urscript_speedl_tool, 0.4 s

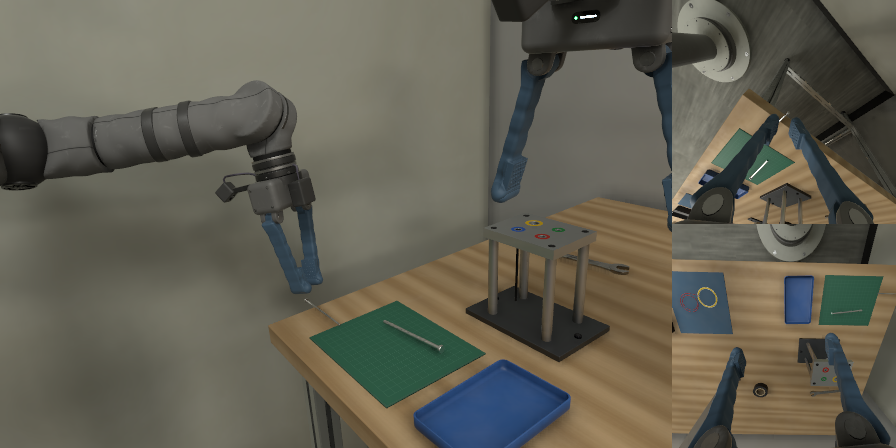R 192 135 379, 0 100 0, -68 0 74, 124. L -77 322 655, 15 98 -15, 47 7 88, 17. Camera 359, -3 34 94, 100 10 0

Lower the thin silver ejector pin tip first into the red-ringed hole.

speedl(in_tool([0.000, 0.000, 0.000, 0.00, 0.00, 0.00]), a=5) # right
rq_move(0) # right
speedl(in_tool([0.021, 0.012, 0.015, 0.08, -0.09, 0.71]), a=5) # left
rq_move(219) # left
